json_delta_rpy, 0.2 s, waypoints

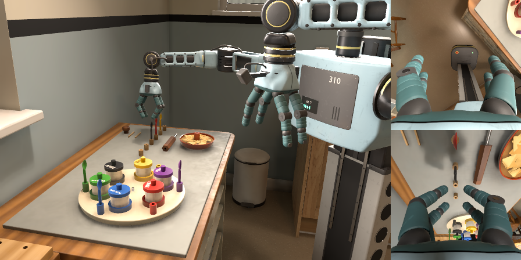R 391 -631 149, 13 16 -98, -77 64 0, 27, tips 19 -21 131, 19 22 131, -19 21 131, -19 -21 131. L 411 139 335, 0 0 -100, 0 -100 0, 112, tips 19 66 131, 19 -66 131, -19 -66 131, -19 66 131. Base. Camera 864 659 561, -44 -83 -33, -89 46 2

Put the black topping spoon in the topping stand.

{"right": {"position": {"x": -0.4, "y": -0.8, "z": -13.1}, "rotation": {"roll": -0.4, "pitch": 0.5, "yaw": -0.2}, "grip": 0.15, "thumb": {"thumb_x": 0.0, "thumb_y": 5.0, "thumb_z": 0.0}, "index": {"index_x": 0.0, "index_y": -5.0, "index_z": 0.0}, "middle": {"middle_x": 0.0, "middle_y": -5.0, "middle_z": 0.0}, "ring": {"ring_x": 0.0, "ring_y": 4.0, "ring_z": 0.0}}, "left": {"position": {"x": 0.0, "y": -0.1, "z": 0.0}, "rotation": {"roll": -0.1, "pitch": -0.1, "yaw": 0.0}}, "base": {"forward": 0.0, "left": 0.1, "turn_left": 0.0}}
